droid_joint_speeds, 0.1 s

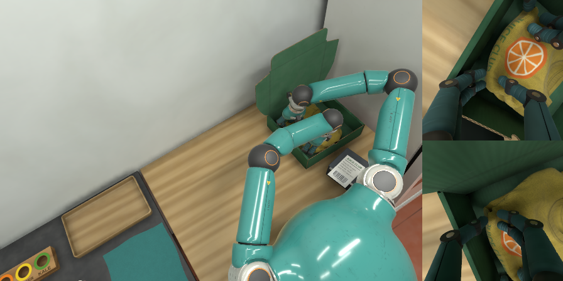R joints 133 86 -105 116 -87 67 -13, 520 -266 55, 23 1 -97, -33 -94 -9, 15, tips 0 -17 145, 12 15 146, -12 15 147. L joints 148 -6 -95 62 -73 77 34, 391 -263 53, 26 5 -96, 47 -88 8, 20, tips 0 18 145, 12 -19 147, -12 -19 147. Torso joints 366. Base. Camera -66 297 1189, 52 -19 -83, -54 -83 -15

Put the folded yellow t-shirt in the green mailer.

[0.09, -0.08, 0.04, 0.02, 0.02, 0.17, 0.09, 0.83, 0.000, 0.000, 0.000, 0.000, 0.000, 0.000, 0.000, 0.000, 0.000, 0.05, 0.16, 0.05, 0.21, 0.01, -0.03, 0.11, 0.83, 0.000, 0.014, 0.000, 0.000, 0.000, 0.000, 0.000, 0.000, 0.000, 0.000, 0.000, 0.000, 0.00]
